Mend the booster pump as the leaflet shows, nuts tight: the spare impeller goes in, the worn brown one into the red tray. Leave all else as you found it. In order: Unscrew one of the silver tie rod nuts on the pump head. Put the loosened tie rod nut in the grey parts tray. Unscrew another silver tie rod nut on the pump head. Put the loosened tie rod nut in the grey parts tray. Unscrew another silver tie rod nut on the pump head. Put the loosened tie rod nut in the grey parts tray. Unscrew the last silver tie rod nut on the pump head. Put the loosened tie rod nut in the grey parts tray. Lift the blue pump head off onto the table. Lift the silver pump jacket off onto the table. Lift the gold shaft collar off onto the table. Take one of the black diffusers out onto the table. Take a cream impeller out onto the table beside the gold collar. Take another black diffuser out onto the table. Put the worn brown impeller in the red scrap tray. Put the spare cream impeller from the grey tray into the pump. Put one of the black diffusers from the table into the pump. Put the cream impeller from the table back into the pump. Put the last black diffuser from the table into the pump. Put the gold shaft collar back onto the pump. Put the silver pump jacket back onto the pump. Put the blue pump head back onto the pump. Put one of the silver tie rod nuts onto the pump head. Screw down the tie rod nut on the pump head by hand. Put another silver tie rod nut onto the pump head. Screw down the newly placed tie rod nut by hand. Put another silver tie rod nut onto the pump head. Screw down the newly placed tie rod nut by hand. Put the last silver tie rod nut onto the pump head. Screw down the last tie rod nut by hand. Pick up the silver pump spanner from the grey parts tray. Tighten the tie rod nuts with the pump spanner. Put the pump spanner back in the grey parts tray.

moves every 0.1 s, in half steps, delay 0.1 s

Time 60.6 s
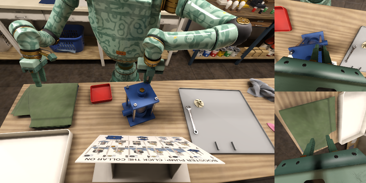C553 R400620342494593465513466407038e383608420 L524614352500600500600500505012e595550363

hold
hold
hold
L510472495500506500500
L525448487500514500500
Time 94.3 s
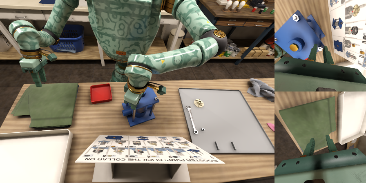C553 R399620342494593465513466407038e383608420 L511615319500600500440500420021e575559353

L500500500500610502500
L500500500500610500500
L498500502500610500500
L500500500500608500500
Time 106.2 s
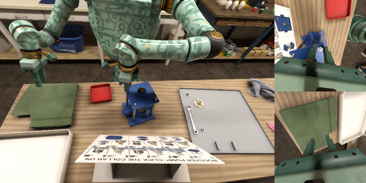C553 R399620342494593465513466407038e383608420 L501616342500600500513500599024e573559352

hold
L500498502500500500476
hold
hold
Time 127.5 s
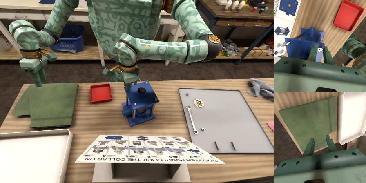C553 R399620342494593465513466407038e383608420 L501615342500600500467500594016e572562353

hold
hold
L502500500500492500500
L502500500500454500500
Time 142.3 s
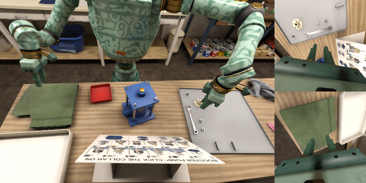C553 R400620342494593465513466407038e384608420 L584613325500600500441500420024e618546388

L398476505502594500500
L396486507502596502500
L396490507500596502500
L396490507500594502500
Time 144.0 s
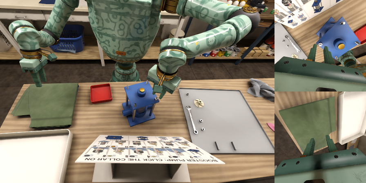C553 R399620342494593465513466407038e383608420 L534607328500600500420500560024e597543364

L500530500
L500532502
L500526502
L500522502
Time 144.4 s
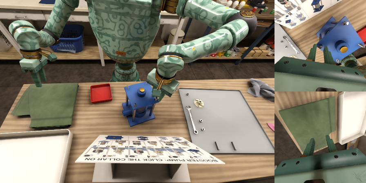C553 R400620342494593465513466407038e383608420 L534613328500600500420500560024e596546363

L500522502
hold
L500504500
hold
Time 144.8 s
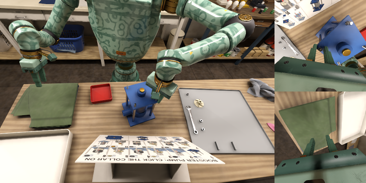C553 R399620342494593465513466407038e383608420 L534616328500600500420500560024e596548363

hold
L500498500500500502476
hold
hold
hold
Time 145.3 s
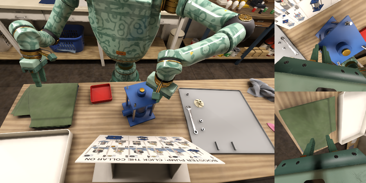C553 R399620342494593465513466407038e383608420 L534616328500600500420500560012e596548363

L500500500500478500500
L500500500500436498500
L500500500500404498500
L500500502500392498500e496474498
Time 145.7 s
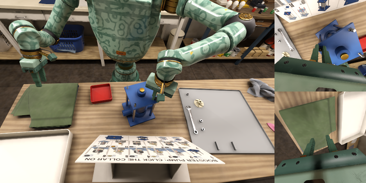C553 R400620342494593465513466407038e383608420 L534616328500600500403500525012e596546363

L500498502500392498500
L500498502500392498500
L498498502500394498500
L498498502500394498500
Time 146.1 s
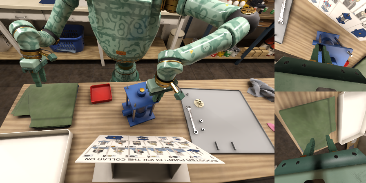C553 R400620342494593465513466407038e384608420 L535616328500600500414500449012e595542363

L498498502500394498500
L498498500500394498500e492476497
L498498500500394498500
L496498500500392500500
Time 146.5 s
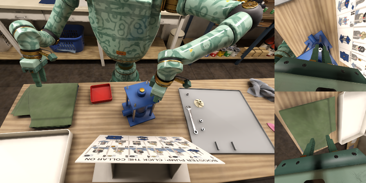C553 R400620343494593465513466407038e383609420 L535616329500600500475500403012e594537363

L496498500500392500500
L496498500500394500500e483472496
L496498498500394498500e485478496
L496498498500392498500e496492498
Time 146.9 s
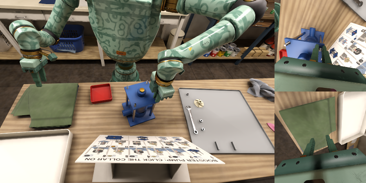C553 R400620343494593465513466407038e383608420 L535616329500600500551500414012e592533362

L498498498500394500500
L498498498498394500500e502498502
L498498498498394500500
L498498498498392500500e504504502
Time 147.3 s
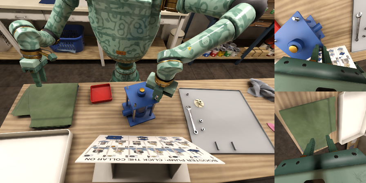C553 R399620343494593465513466407038e383608420 L535616329500600501597500475012e591532362

L498498498498394500500
L500498498498394498500e502506500
L500498498498392498500
L500498498498392498500e504502502
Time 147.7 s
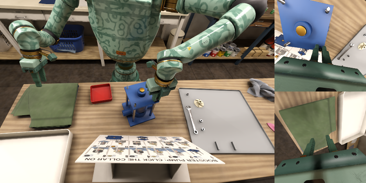C553 R399620342494593465513466407038e383609420 L534616329500600500586500551012e592532362

L500498498500394498500
L502498498500392498500
L502498500500416498500
L502498500500458498500
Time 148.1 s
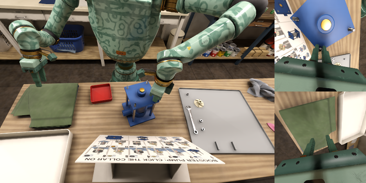C553 R399620342494593465513466407038e383608420 L534616329500600500531500595012e590530362

hold
hold
L502498500500500500500
hold
hold
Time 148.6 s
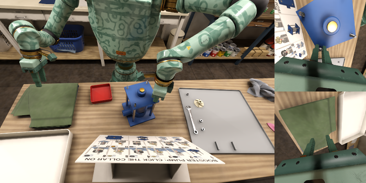C553 R399620342494593465513466407038e383608420 L534616329500600500526500597012e590530362

L502498500500502500514
L502498500500502500509
hold
hold
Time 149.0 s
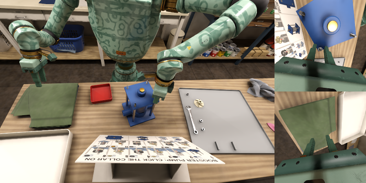C553 R400620342494593465513466407038e384608420 L534616329500600500526500597021e590530362

L500500502500524500500
L500500502500566500500
L500500502500598500500
L500500500500610500500
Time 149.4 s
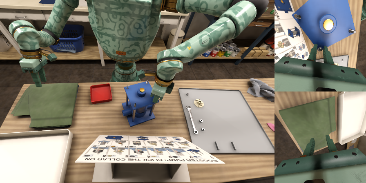C553 R399620342494593465513466407038e383608420 L534616329500600500554500584021e592532362

L500500500500610502500
L500500500500610502500
L500500500500610500500
L500500500500612500500
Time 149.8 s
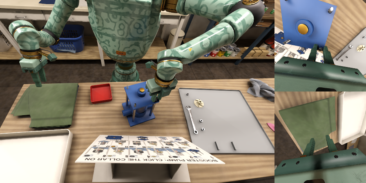C553 R400620342494593465513466407038e383608420 L534616329500600500598500519021e594538363

L500498500500610500500
L500498502500610502500
L500500502500610502500
L500500500500610500500
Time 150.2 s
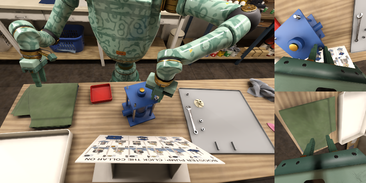C553 R399620342494593465513466407038e383608420 L534616329500600500582500442021e596543363

L500500500500610500500
L500500500500610500500
L500500500500610500500e500512500
L500498500500610502500
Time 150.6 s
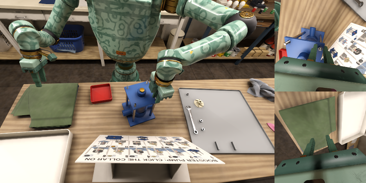C553 R399620342494593465513466407038e384608420 L534616329500600500515500401021e596547363

L500498500500610502500
L500500502500610500500
L500500500500610500500
L500500500500612502500
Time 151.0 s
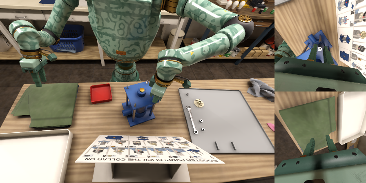C553 R400620342494593465513466407038e384608420 L534616328500600500432500427021e596550364

L500500502500610502500
L500500502500610502500
L500500500500610500500
L500500500500610500500
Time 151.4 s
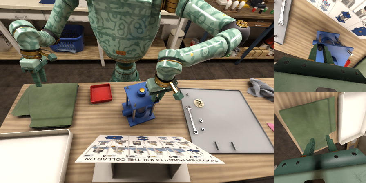C553 R400620342494593465513466407038e384608420 L535616329500600501401500489021e597555364

L498498500500610502500
L500498500500610502500
L500500502500586502500e502508502
L500500502500542500500
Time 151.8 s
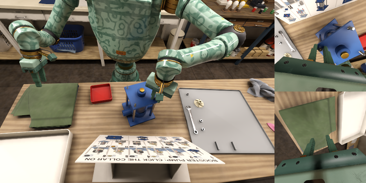C553 R399620342494593465513466407038e384608420 L534616328500600500422500563021e597558365

hold
hold
L500500500500500500479
hold
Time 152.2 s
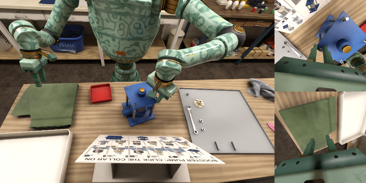C553 R399620342494593465513466407038e383608420 L534616328500600500429500571021e597558364

hold
hold
L500500500498476500500
L500500500498432500500
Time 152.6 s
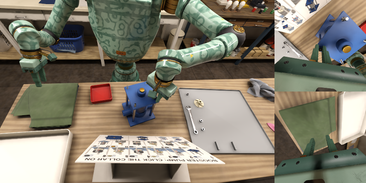C553 R399620342494593465513466407038e383608420 L534616328500600501428500570012e597558364

L500500500500402500500
L500500502500392500500
L500500502500390498500
L500500502500390498500
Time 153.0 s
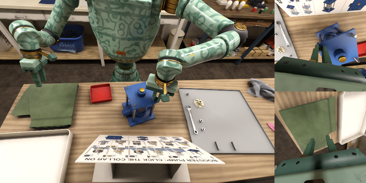C553 R400620342494593465513466407038e384608420 L534616328500600500400500507012e597554364

L498500502500390498500
L498498502500388498500
L498498502500390500500
L496498502500390500500
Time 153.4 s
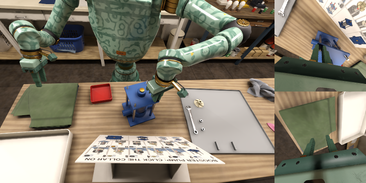C553 R400620342494593465513466407038e384608420 L535616328500600500426500433012e597551364

L496498502500392498500
L496498500500390498500e496474496
L496498500500390500500
L496498500500390500500
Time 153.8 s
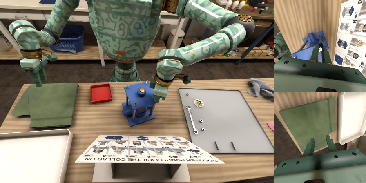C553 R400620342494593465513466407038e384608420 L535616329500600500497500400012e596546363

L496498500500390500500
L496498500500390500500
L496498498500390500500
L496498498500390500500
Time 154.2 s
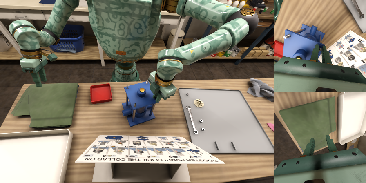C553 R400620343494593465513466407038e384608420 L535616329500600500577500436012e595543363

L496498498500390498500
L498498498500390498500e487472495
L498498498498390500500
L498498498498390500500
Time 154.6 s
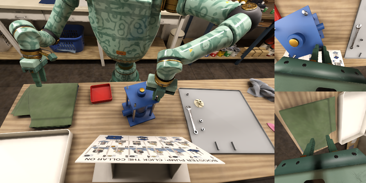C553 R400620342494593465513466407038e384608420 L534616329500600501600500501012e594537363

L498498498498390498500
L500498498500390498500
L500498498500392498500
L500498500500390498500
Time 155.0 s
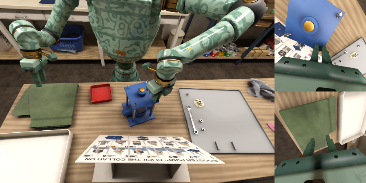C553 R399620342494593465513466407038e384608420 L534616329500600501569500573012e592533362

L500498500500414498500
L500498500500456498500
hold
hold
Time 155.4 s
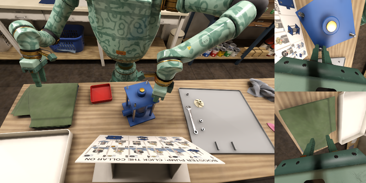C553 R399620342494593465513466407038e384608420 L534616329500600500526500597012e591530362

hold
L502498500500502500514
L502498500500500500509
hold
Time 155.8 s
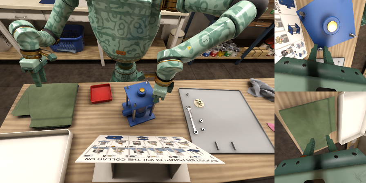C553 R399620342494593465513466407038e384608420 L534616329500600500526500597021e591530362

L500500502
L498500502500526500500
L500500502500568500500
L500500500500598500500
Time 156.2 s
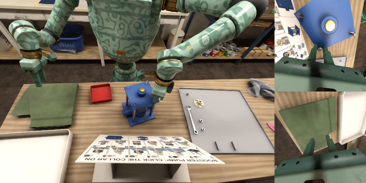C553 R399620342494593465513466407038e384608420 L534616329500600500554500584021e591532362

L500500500500608500500
L500500500500610502500
L500500502500612502500
L502500502500610500500e506514501
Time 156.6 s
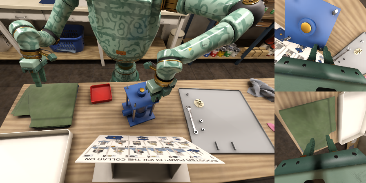C553 R399620342494593465513466407038e384608420 L534616329500600500596500529021e594537363

L500498500500610500500
L500498500500610500500
L500500500500610502500
L500500502500610500500
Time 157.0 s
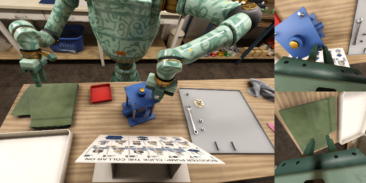C553 R399620342494593465513466407038e383608420 L534616329500600500587500451021e595541363

L500500500500610500500
L500500500500610500500
L500500500500610500500
L500500502500610500500
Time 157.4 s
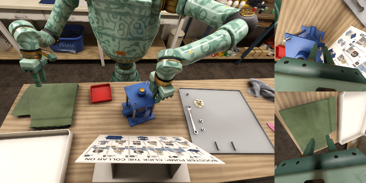C553 R399620342494593465513466407038e383608420 L534616329500600500525500403021e596546363

L500500502500610502500
L500500500500610502500
L500500500500610500500
L500500500500610500500
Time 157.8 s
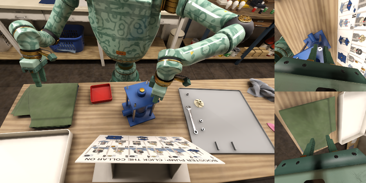C553 R400620342494593465513466407038e383608420 L534616329500600500447500415021e597550364

L500498500500610500500
L500498500500610502500e502512502
L500500502500610502500
L500500502500610500500
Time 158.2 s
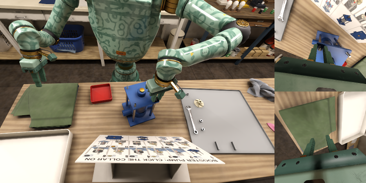C553 R400620342494593465513466407038e383609420 L534616329500600500402500479021e597553364

L500498500500610500500
L500500500500610502500
L500500500500610502500
L500500500500586500500
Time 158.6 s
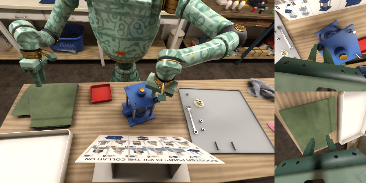C553 R399620342494593465513466407038e383608420 L534616328500600500417500556021e597558364

L500498500500544500500
L500500502
hold
L500500502500498500479
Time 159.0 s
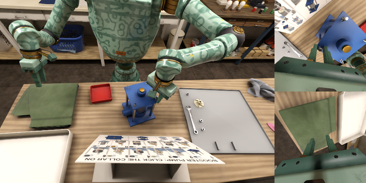C553 R399620342494593465513466407038e383608420 L534616328500600500430500571021e597559365

hold
L500498500
hold
L500498500498476500500
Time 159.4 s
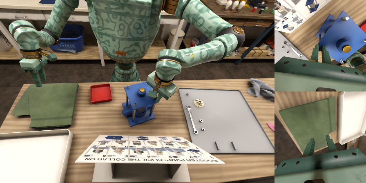C553 R400620342494593465513466407038e383608420 L534616329500600501429500571012e597559365

L500498500498434500500
L500498500500402500500
L500498500500392500500
L500498500500390498500
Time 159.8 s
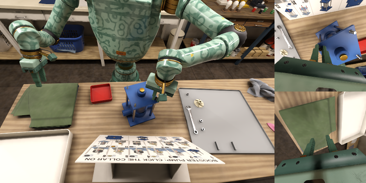C553 R400620342494593465513466407038e383608420 L534616328500600500402500517012e597556364

L498498500500390498500e498474496
L498498500500390498500
L498498500500390498500
L498498500500390498500
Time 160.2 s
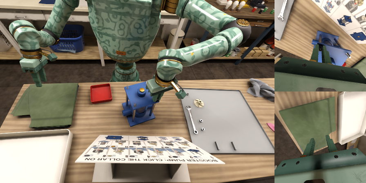C553 R400620342494593465513466407038e384608420 L535616329500600500419500441012e597551364

L498498500500390498500
L498498500500390498500
L496498500500390498500
L496498500500390498500
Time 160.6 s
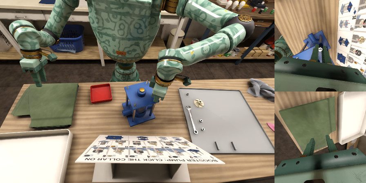C553 R400620342494593465513466407038e384608420 L535616329500600500487500401012e596548364

L496498500500390500500
L496498500500392500500
L496498500500390500500e496474498
L496498500500390500500
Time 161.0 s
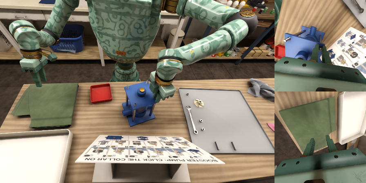C553 R400620342494593465513466407038e383608420 L535616329500600500562500422012e596543363

L498498500500390498500
L498498498500390498500
L498498498500390500500
L498498498498390500500
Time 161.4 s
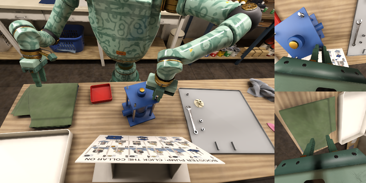C553 R400620343494593465513466407038e383608420 L534616329500600501600500491012e594539363

L498498498498390498500
L498498500500390498500
L498498500500390498500
L498498500500390498500
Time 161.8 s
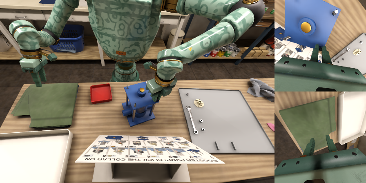C553 R400620342494593465513466407038e383608420 L534616329500600500576500565012e592534362

L500498500500390498500
L500498500500414498500e488472499
L500498500500456498500
hold
